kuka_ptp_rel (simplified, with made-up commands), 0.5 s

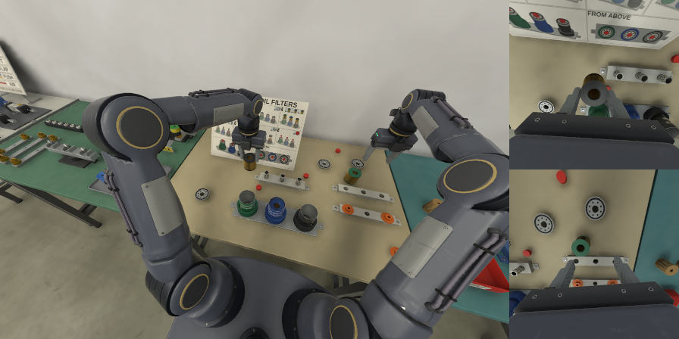R joints 4 41 0 51 -20 86 -9, 596 -319 152, 0 0 -100, 10 -100 0, 74. L joints -15 27 0 86 -20 73 21, 490 156 144, 1 0 -100, -1 -100 0, 51. Torso joints 462. Base. Camera 48 19 621, 62 16 -77, 25 -97 0

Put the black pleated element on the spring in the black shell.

L: PTP_REL {A1 -12.52, A2 -0.45, A3 3.44, A4 5.46, A5 0.71, A6 0.13, A7 16.27}
L: GRIP(44.8)
